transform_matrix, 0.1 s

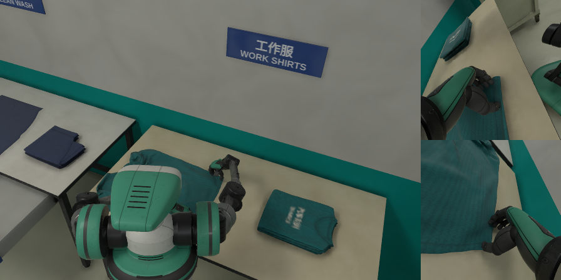R 677 -289 825, 9 -8 -99, 71 70 1, 47, tips 15 16 124, 21 78 125, 4 78 126, -13 78 122, -28 80 109. L 341 -98 822, 1 1 -100, 22 98 1, 46, tips 15 -16 125, 21 -77 125, 4 -78 125, -13 -78 122, -28 -80 109. Base. Camera -776 -151 2336, 76 -5 -65, -5 -100 2
right matrix: -0.695 0.714 0.088 0.677 0.709 0.701 -0.083 -0.289 -0.121 0.005 -0.993 0.825; gripper: 0.047; thumb: 0.015 0.016 0.124; index: 0.021 0.078 0.125; middle: 0.004 0.078 0.126; ring: -0.013 0.078 0.122; little: -0.028 0.080 0.109
left matrix: -0.975 0.222 0.006 0.341 0.222 0.975 0.008 -0.098 -0.004 0.009 -1.000 0.822; gripper: 0.046; thumb: 0.015 -0.016 0.125; index: 0.021 -0.077 0.125; middle: 0.004 -0.078 0.125; ring: -0.013 -0.078 0.122; little: -0.028 -0.080 0.109
base: 0.000 0.000 0.000

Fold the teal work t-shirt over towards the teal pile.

right matrix: -0.696 0.713 0.088 0.677 0.708 0.701 -0.082 -0.289 -0.120 0.006 -0.993 0.818; thumb: 0.015 0.015 0.124; index: 0.021 0.078 0.126; middle: 0.004 0.078 0.125; ring: -0.013 0.077 0.121
left matrix: -0.976 0.219 0.006 0.341 0.219 0.976 0.008 -0.098 -0.004 0.009 -1.000 0.815; thumb: 0.015 -0.017 0.125; middle: 0.004 -0.077 0.125; little: -0.028 -0.079 0.109
